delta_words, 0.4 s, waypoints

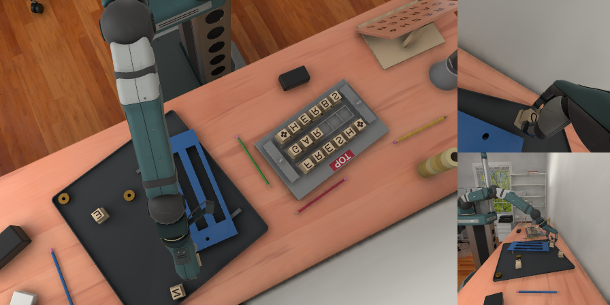R -93 1020 -22, 2 100 -3, 17 -4 -99, 13, tips 15 26 124, 15 64 126, 6 44 73. Base. Camera 1849, 0 97 24, 100 0 0

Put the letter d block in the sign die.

R right 49 up 123 away 79 ccw 9 tipleft 3 close 4t500503500i500498499m500500500
